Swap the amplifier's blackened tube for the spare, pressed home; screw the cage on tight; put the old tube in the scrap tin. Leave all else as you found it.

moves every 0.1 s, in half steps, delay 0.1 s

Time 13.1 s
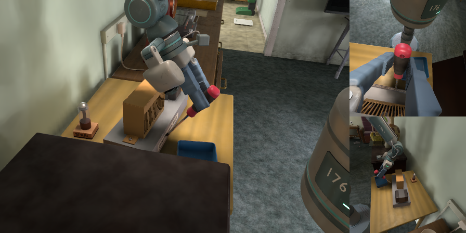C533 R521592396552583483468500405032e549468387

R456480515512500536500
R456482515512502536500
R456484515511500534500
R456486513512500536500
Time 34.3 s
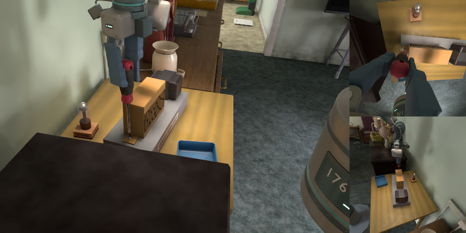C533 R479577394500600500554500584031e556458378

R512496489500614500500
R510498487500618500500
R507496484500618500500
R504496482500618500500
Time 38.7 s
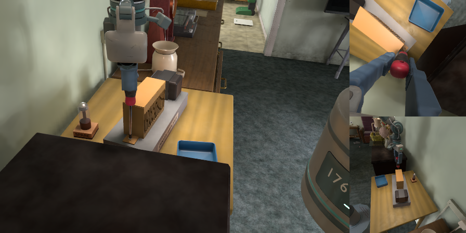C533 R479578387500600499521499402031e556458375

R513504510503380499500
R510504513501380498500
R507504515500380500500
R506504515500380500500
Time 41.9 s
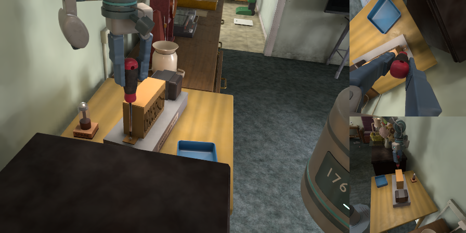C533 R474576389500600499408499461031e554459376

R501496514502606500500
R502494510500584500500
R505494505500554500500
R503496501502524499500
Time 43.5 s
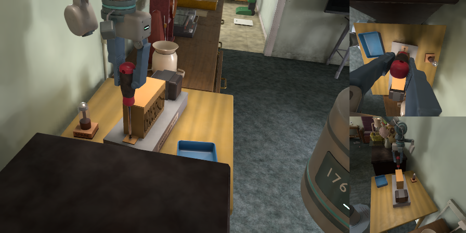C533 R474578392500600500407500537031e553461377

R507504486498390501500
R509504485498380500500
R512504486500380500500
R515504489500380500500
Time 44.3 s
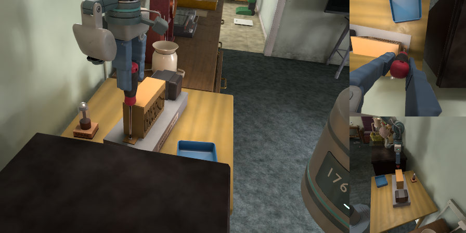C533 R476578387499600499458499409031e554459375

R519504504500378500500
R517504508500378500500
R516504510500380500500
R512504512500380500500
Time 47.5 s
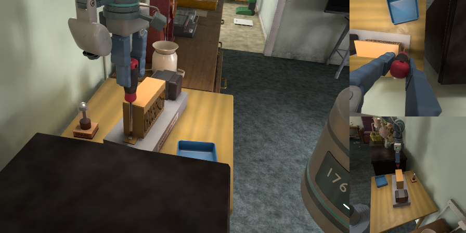C533 R476576387500600500442500419031e555458375

R494496510501620501500
R498496512502620501500
R500496515500616500500
R503496512500594500500
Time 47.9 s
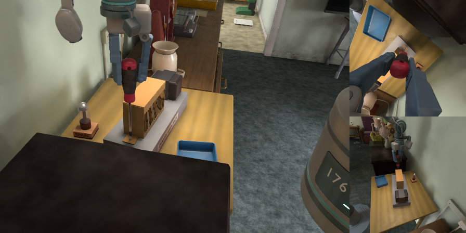C533 R474576390500600500400500493031e554459376

R503496508502568500500
R503496503502538499500
hold
hold
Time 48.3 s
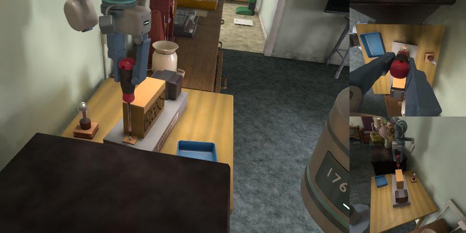C533 R474576392500600500410500544031e554460377

R504496498500500500500
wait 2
R504500498
R504502498
R502508499
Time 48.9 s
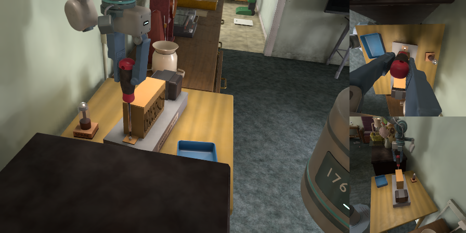C533 R474576392500600500411500545031e553460377

R502510499500496500500
R503508496500476500500
R503506492498448501500
R503504488498418501500
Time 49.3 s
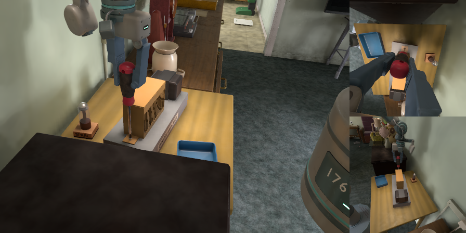C533 R474578392500600500408500539031e553461377

R504504486498398501500
R508504485498388500500
R511504487498384500500
R514504487500384500500
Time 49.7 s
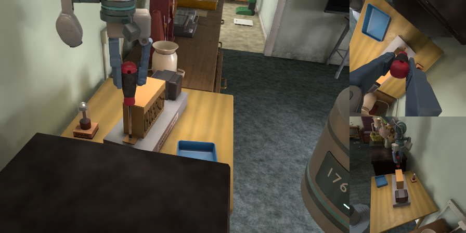C533 R474578389500600500404500472031e553460376

R515504490500384500500
R516504493500384500500
R518504497499384498500
R517504499500386500500
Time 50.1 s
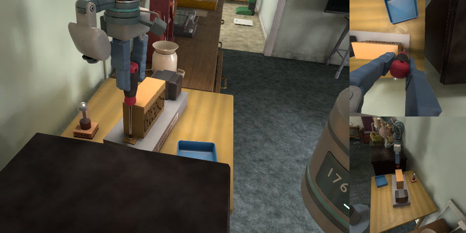C533 R476578387499600500457499410031e554459375

R517504502500386500500
R516504506500384500500
R515504507500384500500
R513504510500384500500
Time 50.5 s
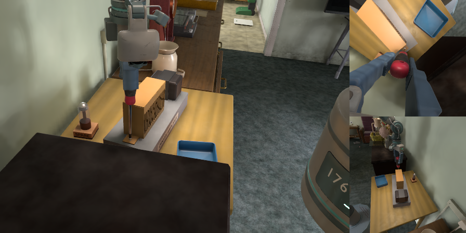C533 R479578388500600499539499408031e556458375

R512504511500384500500
R510504513500384500500
R506504513501386502500
R503504514501386502500
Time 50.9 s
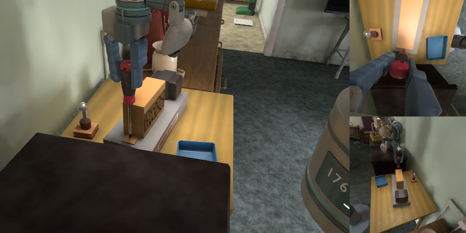C533 R481578390500600500595500468031e557457376

R500504514500384500500
R495504512500384500500
R495504511499388502500
R496504507499408502500
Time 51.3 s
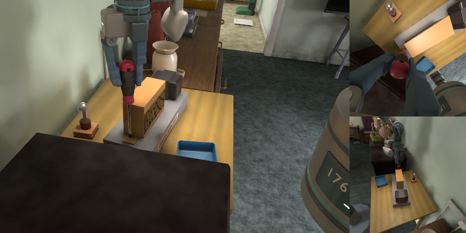C533 R480578393501600500587500549031e556458378

R497504503499434502500
R498504501500464500500
R502504499500486500500
hold
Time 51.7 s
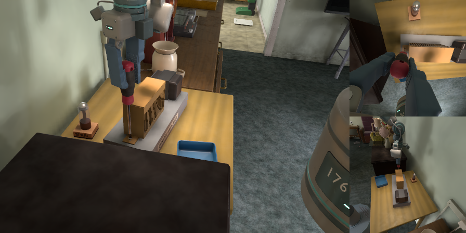C533 R479578394500600500554500584031e555459378

hold
R504500500
R504498500
R506490499
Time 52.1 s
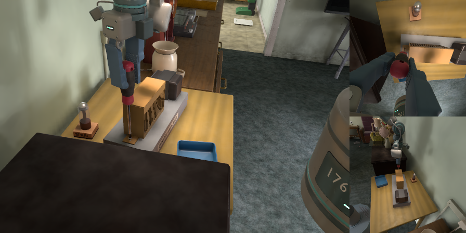C533 R479578394500600500552500585031e555458378

R509480495
R515468491
R525462487500502500500
R532450487500504500500
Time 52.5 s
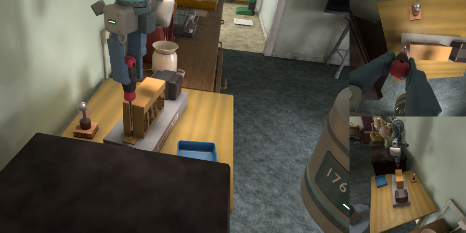C533 R481574393500600500552500585031e558456377

R531436490500508500500
R527420497499516498500
R523414509498526497500
R525422521498544497500
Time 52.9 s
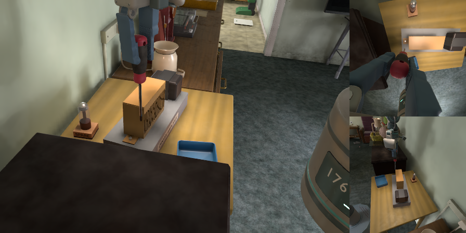C533 R487560392500600499560500580031e567449375

R530440535495562497500
R537466545493582496500
R544484554491598495500
R546496556490606497500
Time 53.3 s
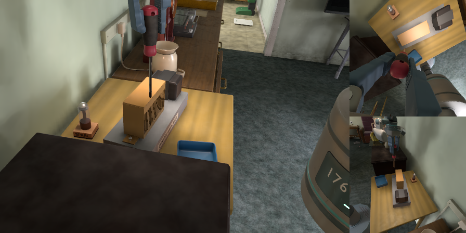C533 R492550399502600495587501549031e574445378

R546496558490608499500
R547498558490608499500
R545498561492608501500
R544500560493608504500
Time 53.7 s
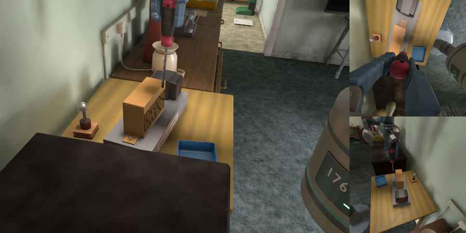C533 R502550413495599487593500463031e581442384

R545500560495608507500
R545502562495610509500
R544508565495610509500
R544516566498608508500
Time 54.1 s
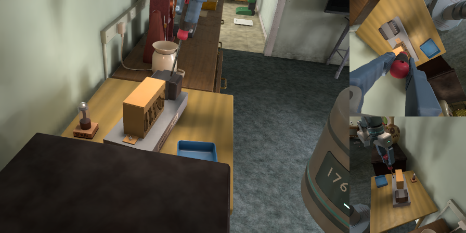C533 R511551426480598492538500407031e590439386

R546524565502608509500
R545536562503606508500
R545548559505600509500
R540560554506588506500
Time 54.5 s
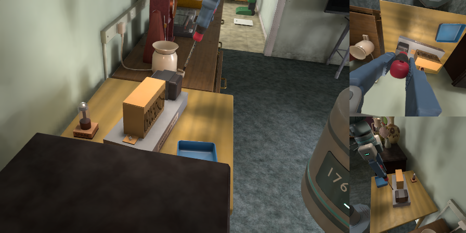C533 R520558441474596511461500408031e595437386

R535568549507576505500
R531570542506566505500
R528568534506560503500
R526566531506554502500
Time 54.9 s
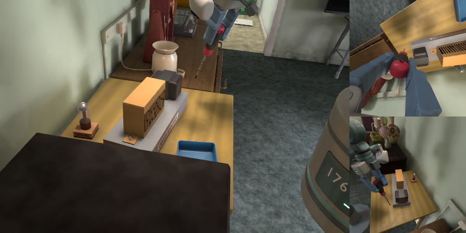C533 R527572451480594526419500442031e590440392

R526570531506552502500
R526572529508548502506
R519562522506538500500
R513550512504524499500
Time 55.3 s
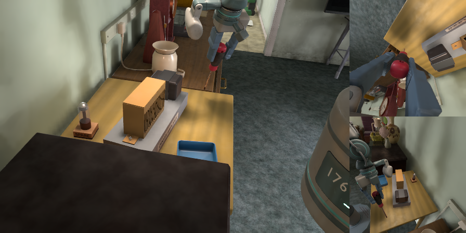C533 R532588457491593535403500475031e581448400

R507532506502512500500
R504516501
R504504499
R504500499
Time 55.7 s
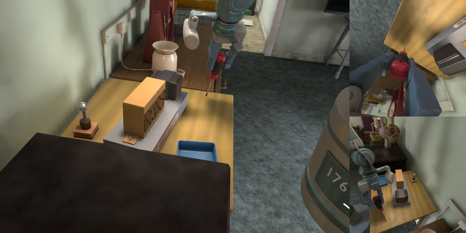C533 R533594459493593536401500483031e575452404

hold
hold
R503502494498500500500
R504508487494500497500
R507518473487500496500
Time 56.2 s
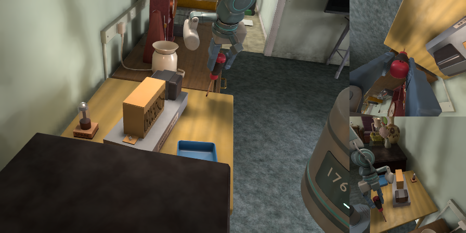C533 R533595458494593536401500483031e575453404

R509528459476500496500
R512536453468500495500
R512542453464500496500
R510544451466500496500
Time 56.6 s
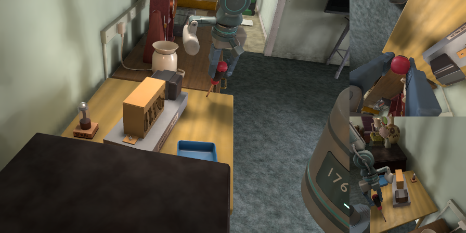C533 R534599452497597524401501483032e574454405

R508544455470500497500
R507540459476500498500
R508540463484500499500
R510544467
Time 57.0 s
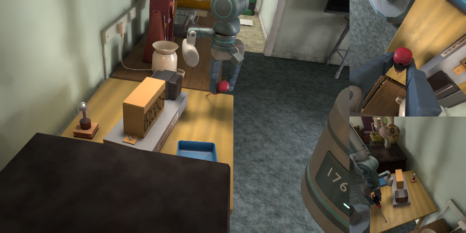C533 R535608443500600504401501483032e570460410

R509546471494500499500
R506542479
R505536485
R504528489
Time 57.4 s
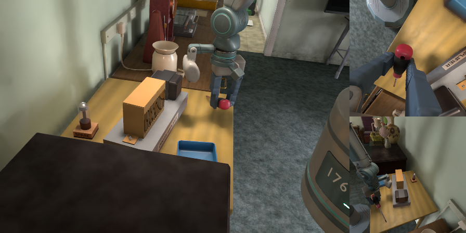C533 R537618437500600501401500483032e565465413

R504524490
R503522492
R503524494
R503524496
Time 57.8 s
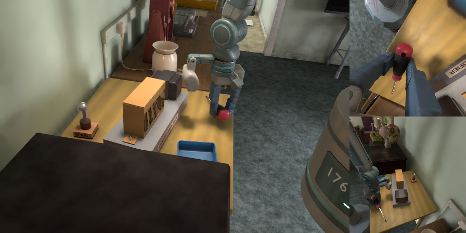C533 R537624435500600501401500483032e562470414

R503520496
R503516496
R503508496
R503504496
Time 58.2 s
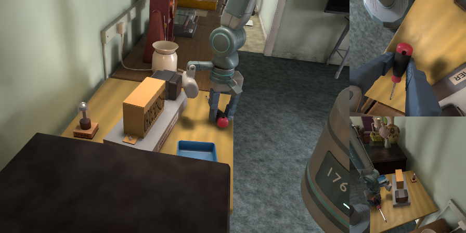C533 R537629435500600501401500483032e560473416

hold
hold
R502496498500500500500
hold
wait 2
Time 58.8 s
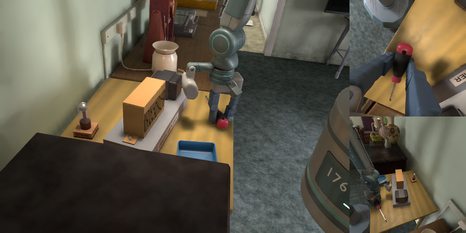C533 R537629434500600501401500483031e560473416

R502498500500500500516
hold
hold
hold
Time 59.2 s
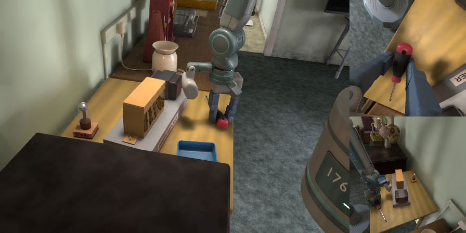C533 R537629435500600501401500483043e560474416

hold
R502496498
R500494498
R500480498498500502500
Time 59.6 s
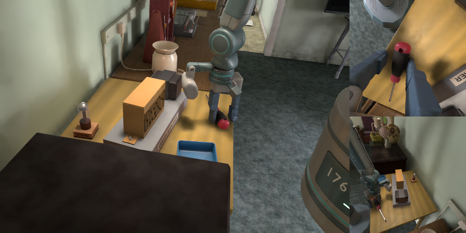C533 R537629435500600501401500483047e560474416

R498460498
R493440495500502500500
R484426489500504500528
R470420483500506500500
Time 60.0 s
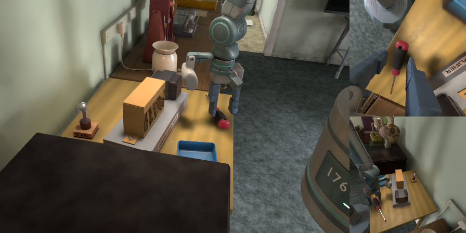C533 R535620434500600500401500484047e563468413

R455420479500510500500
R439424471500514500500
R431428468500516500500
R429430466500516500500
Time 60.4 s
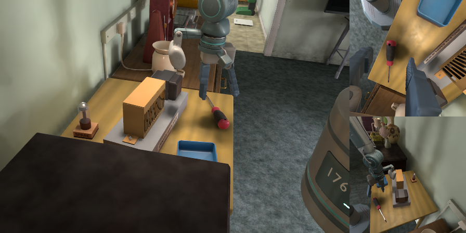C533 R524604429500600501400500492075e566458403

R426432466500516500500
R423440462498518500500
R420452460498518500500
R414468459500520500500
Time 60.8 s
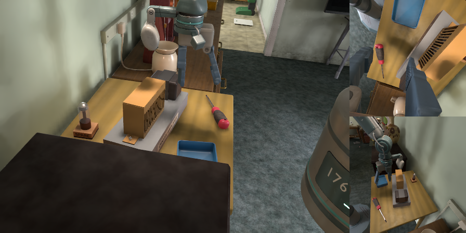C533 R508590421501600500400500505075e565455394

R411482458500520502500
R407492456500522502500
R406498455500522502500
R415502459500520502500
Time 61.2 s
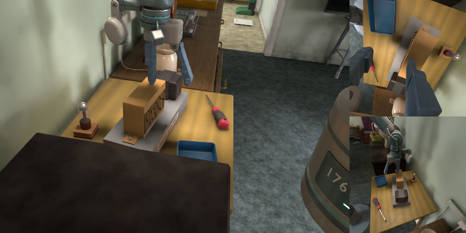C533 R488587412501600501402501521075e558459388

R430504465500516502500
R450504476499510502500
R470504484499506502500
R489502493
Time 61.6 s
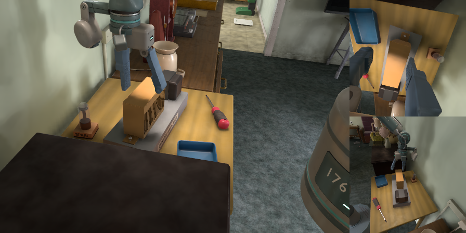C533 R474589405501600500405501531075e549467385

R499498496
hold
hold
R502506499
R502518499
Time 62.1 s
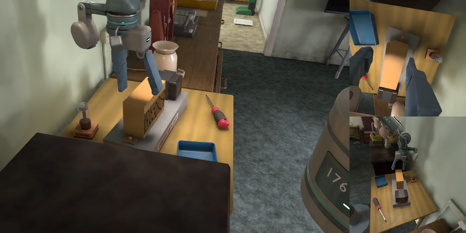C533 R473589405500600500405500532075e548468385

R502536499
R503550497
R503554497
R505550496
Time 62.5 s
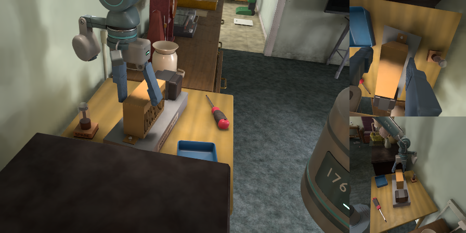C533 R473598405500600500405500532075e545472385

R505538496
R507526496
R506512498
R506504498
